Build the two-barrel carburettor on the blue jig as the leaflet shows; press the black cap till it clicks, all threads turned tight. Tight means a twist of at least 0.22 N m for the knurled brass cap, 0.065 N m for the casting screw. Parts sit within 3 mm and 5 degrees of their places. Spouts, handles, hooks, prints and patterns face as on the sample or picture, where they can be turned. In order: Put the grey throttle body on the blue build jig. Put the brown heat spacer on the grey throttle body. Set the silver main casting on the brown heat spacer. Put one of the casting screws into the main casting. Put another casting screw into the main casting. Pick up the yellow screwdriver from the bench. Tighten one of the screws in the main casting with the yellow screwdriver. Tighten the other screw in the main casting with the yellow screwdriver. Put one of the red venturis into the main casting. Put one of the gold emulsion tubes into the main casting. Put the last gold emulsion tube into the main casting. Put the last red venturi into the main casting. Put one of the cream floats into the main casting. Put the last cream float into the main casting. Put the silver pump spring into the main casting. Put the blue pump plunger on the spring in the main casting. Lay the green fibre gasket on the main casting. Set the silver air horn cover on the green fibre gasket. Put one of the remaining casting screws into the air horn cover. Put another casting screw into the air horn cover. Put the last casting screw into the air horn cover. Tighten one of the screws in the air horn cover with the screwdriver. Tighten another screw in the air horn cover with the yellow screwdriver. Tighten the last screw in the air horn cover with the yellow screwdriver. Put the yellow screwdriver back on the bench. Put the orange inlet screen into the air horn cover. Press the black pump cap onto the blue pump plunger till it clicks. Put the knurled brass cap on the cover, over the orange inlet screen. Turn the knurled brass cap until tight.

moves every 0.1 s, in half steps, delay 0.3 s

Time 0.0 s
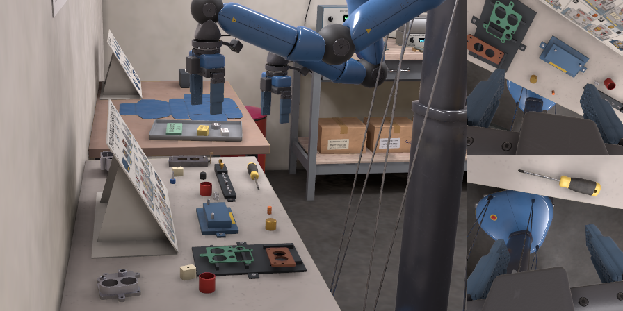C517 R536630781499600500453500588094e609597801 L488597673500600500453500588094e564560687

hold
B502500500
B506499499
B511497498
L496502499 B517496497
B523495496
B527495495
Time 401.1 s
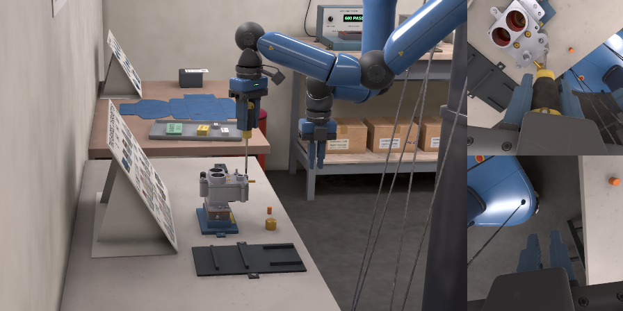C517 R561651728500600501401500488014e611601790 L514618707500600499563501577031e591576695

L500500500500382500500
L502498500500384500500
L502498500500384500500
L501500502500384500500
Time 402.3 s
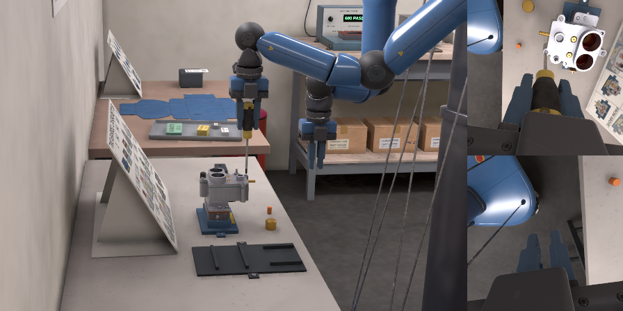C517 R561651728500600501401500488014e611601790 L514619707500600500401500483031e591576695

L502502500
hold
hold
L500500500500546500500
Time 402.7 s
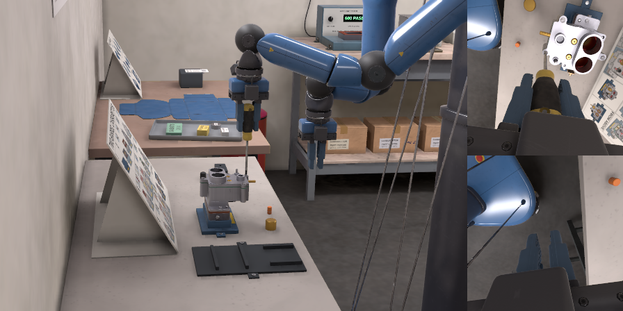C517 R561651728500600501401500488014e611601790 L514619707500600500402500482031e591576695

L500500500500590500500
L500500500500604500500
L500500498500606500500
L500502498500608500500
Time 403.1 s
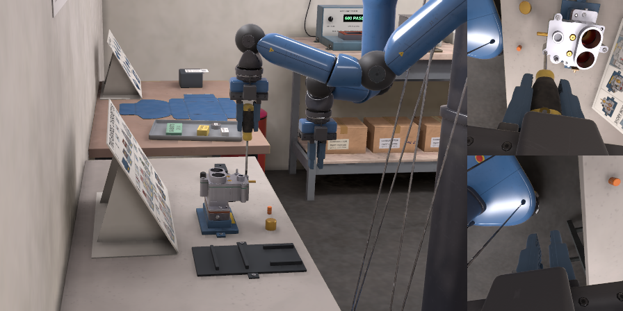C517 R561651728500600501401500488014e611601790 L514619707500600500400500505031e591577695

L500502498498608500500
L500502500498608500500
L500500500498606500500
L500500498500600500500
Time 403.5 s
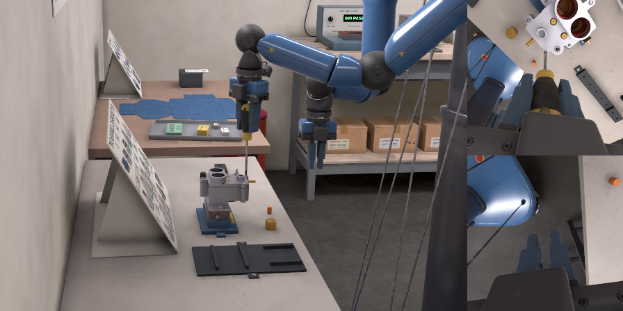C517 R562651728500600501401500488014e611601790 L514619707500600500443500582031e592577695

L500502498500588498500
L500502500498568500500
L500502500498546500500
L500502498500524500500
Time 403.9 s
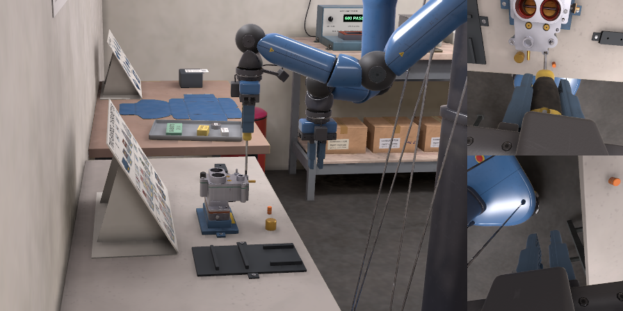C517 R561651728500600501401500488014e611601790 L514619707500600501512499599031e591576695

hold
hold
hold
L500500500498528500500
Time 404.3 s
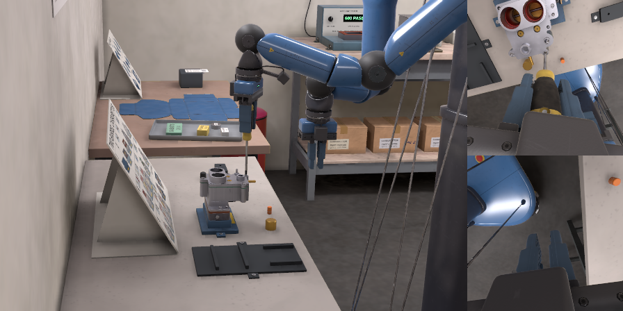C517 R562651728500600501401500488014e611601790 L514619707500600501533500594031e591577695

L500500500498554500500
L500500500498552500500
L500500498500536500500
L500500498500520500500
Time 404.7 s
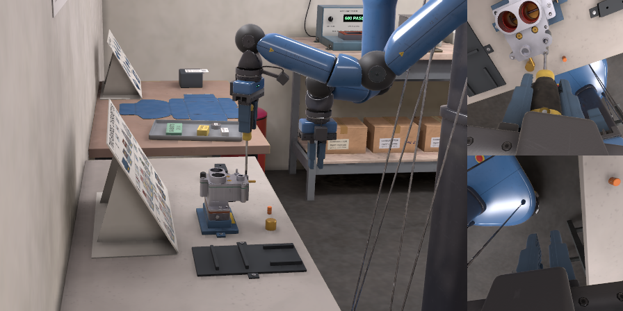C517 R561651728500600501401500488014e611601790 L514619707500600500551500586031e591576695

hold
hold
L500500500498530500500
L500500500498554500500
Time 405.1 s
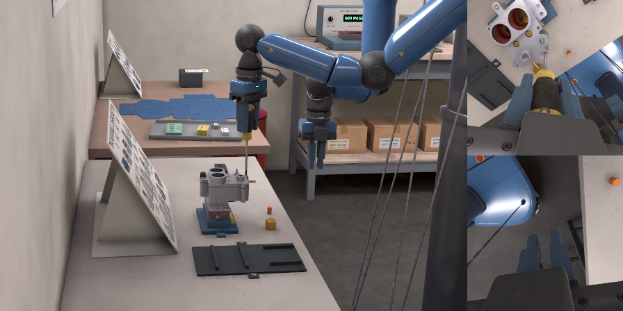C517 R561651728500600501401500488014e611601790 L514619707500600501565500576031e591577695

L500500500498550500500
L500500500500536500500
L500502498500520500500
hold
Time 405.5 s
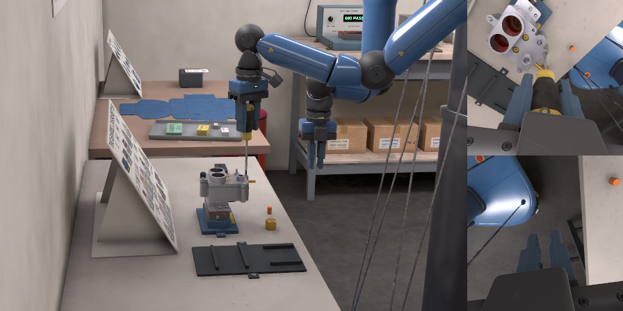C517 R561651728500600501401500488014e611601790 L514619707500600500583500555031e591576695

hold
hold
L500500500498528500500
L500500500498554500500
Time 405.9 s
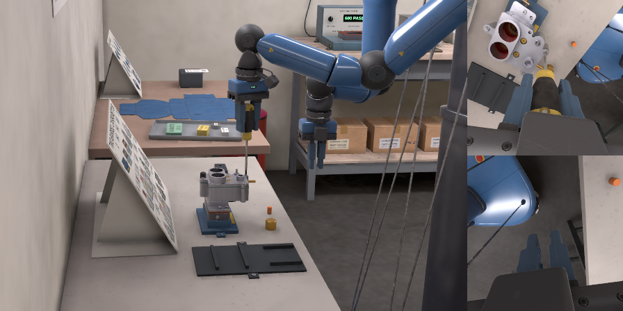C517 R562651728500600501401500488014e611601790 L514619707500600500588500548031e591576695

L500500500500552500500
L500500500500536500500
L500502500500520500500
hold
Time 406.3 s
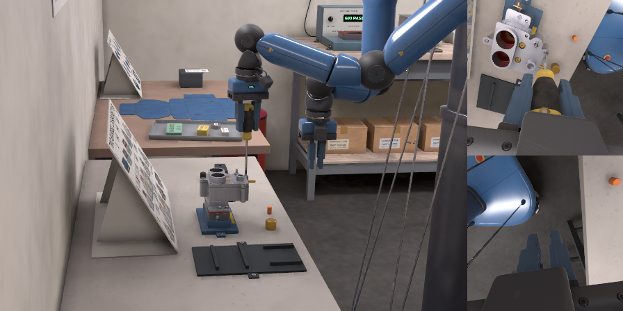C517 R561651728500600501401500488014e611601790 L514619707500600500598500522031e591576695

hold
L500502500500530500500
L500500500500556500500
L500502500500552500500
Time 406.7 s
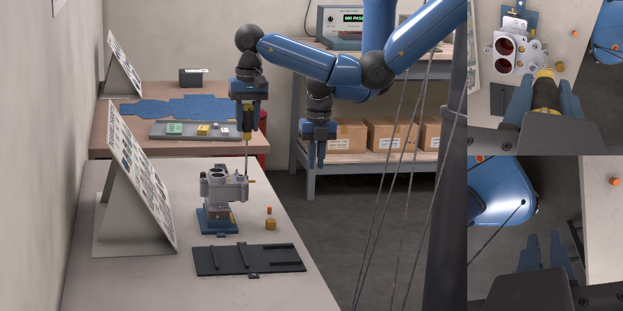C517 R562651728500600501401500488014e611601790 L514619707500600500599500514031e591576695

L500502500500536500500
L500502500500520500500
hold
hold
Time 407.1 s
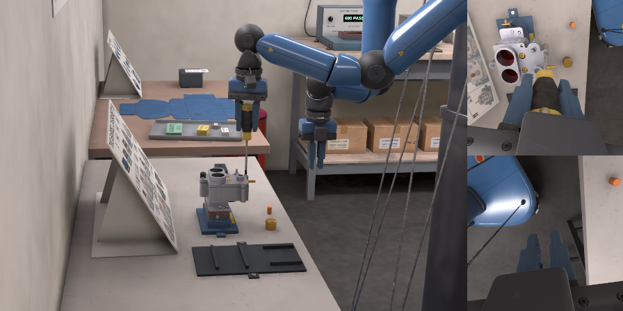C517 R561651728500600501401500488014e611601790 L514619707500600500598500480031e591576695

L500500500500530500500
L500500500500554500500
L500500500500552500500
L500500500500536500500
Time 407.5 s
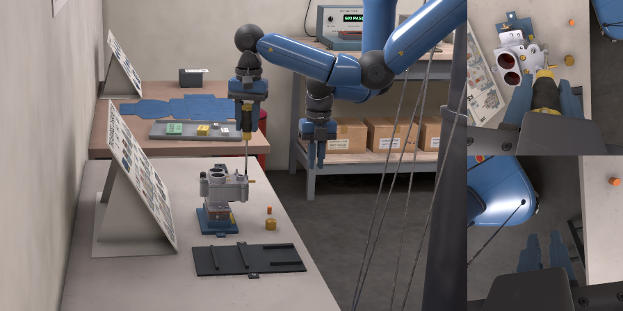C517 R561651728500600501401500488014e611601790 L514619707500600500595500469031e591576695

L500500500500520500500
hold
hold
L500500500500532500500
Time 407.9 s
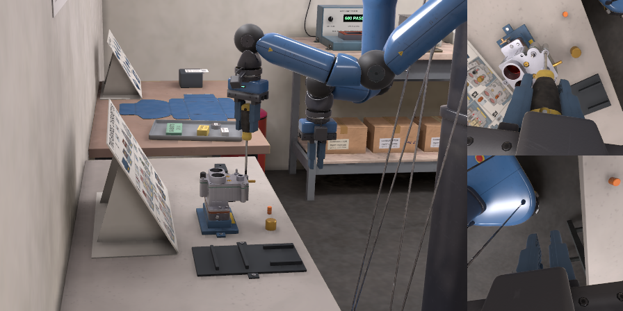C517 R561651728500600501401500488014e611601790 L513619707500600500583500445031e591576695

L500500500500558500500
L502500500500556500500
L502500500500542502500
L502500500500526500500
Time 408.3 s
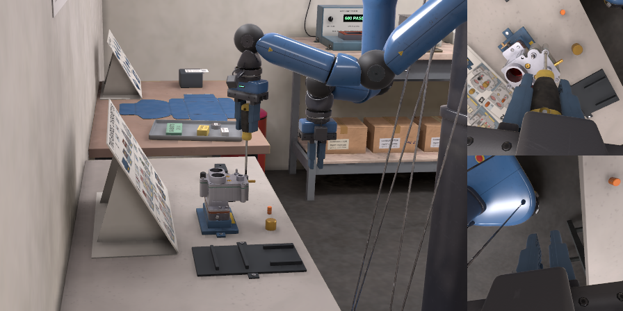C517 R561651728500600501401500488014e611601790 L513619707500600500575500434031e591576695

hold
hold
L500500500498490500500
L500498500498474500500
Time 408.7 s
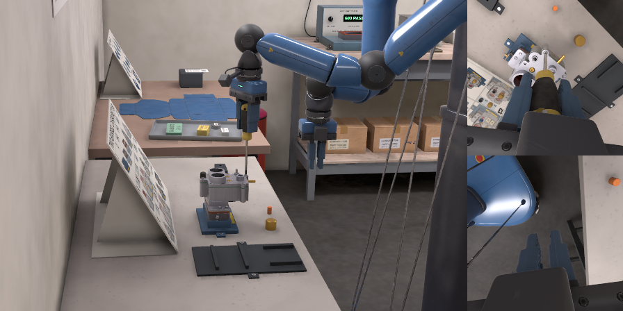C517 R561651728500600501401500488014e611601790 L514619707500600500559500419032e591576695

L500498500500474500500
L500498500500484500500
L502494500500492500500
L502492500500494500500
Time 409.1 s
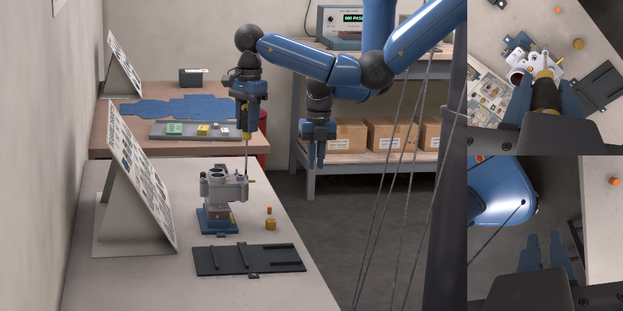C517 R561651728500600501401500488014e611601790 L514619707500600500571500429031e591576695

L500490500500490500500
L500488500500484500500
L500490500500486500500
L500494500
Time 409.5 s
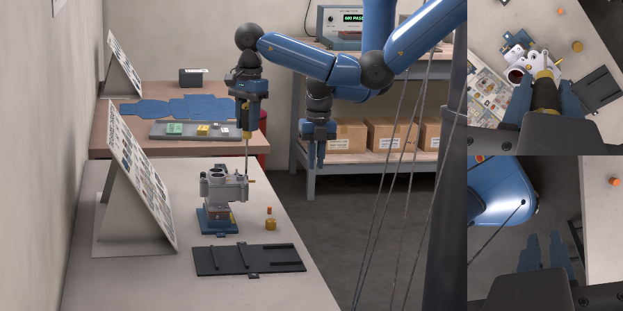C517 R561651728500600501401500488014e611601790 L514618707500600500575500434031e591576695

L500496500500498500500
hold
hold
L511490474507492504500
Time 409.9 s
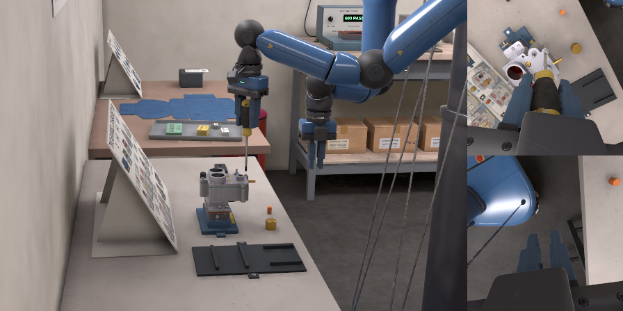C517 R561651728500600501401500488014e611601790 L514616707500600500579500439031e591576695

R497498497498500500536 L522482446515484508500
R485494476495496497500 L533478417526474511500
R471486450487492495500 L539478400536464511500
R451478422478488490500 L538492396543462509500
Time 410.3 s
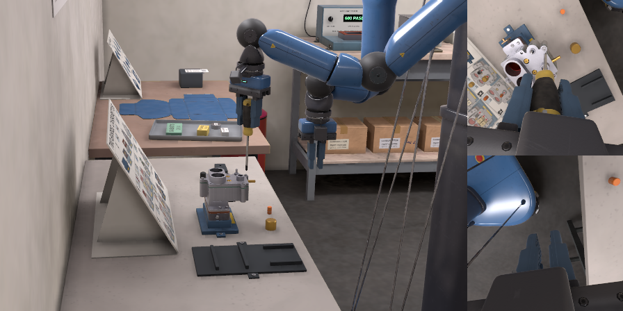C517 R561651728500600500401500488014e611601790 L516614702497600505583506444031e594579691

R437474404468484486500 L534512403544462507500
R432472399461482484500 L528540418546462505500
R432470401456482485500 L525566434547464503500
R432468401456482487500 L521584448545468501500
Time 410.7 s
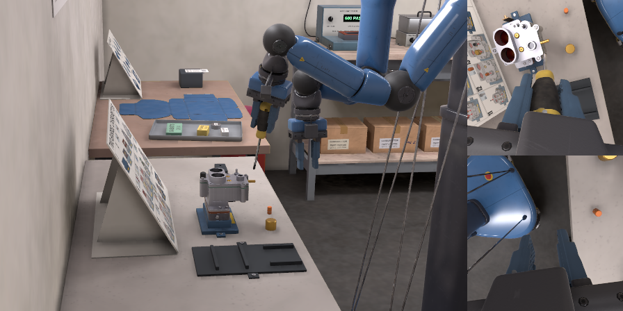C517 R551646712508598484402505479044e601601779 L524613680484593533593525474031e606587676

R436466400457482489500 L517586457542472498500
R441468407461484492500 L514570468530480497500
R446472419467488494500 L509548480517488498500
R460480439476494496500 L505530487510492500500
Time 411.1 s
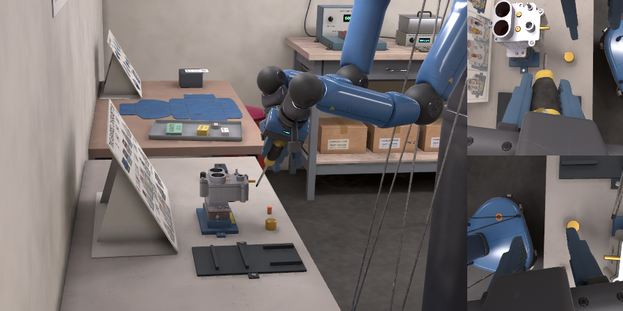C517 R538641693521589459406506465050e589599769 L528628668474579555596529504031e615591670

R473486460484496498500 L504516493506496499500
R485492478 L503508497
R491494487496500499500 L502504499
R496496493496500499500 L502502500500498500500
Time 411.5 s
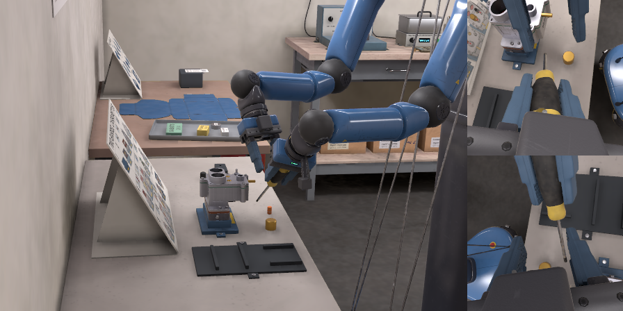C517 R527635676529576442410501457050e574592759 L530638664469571563595526517031e618592666

R497498495 L500500500
hold
hold
hold
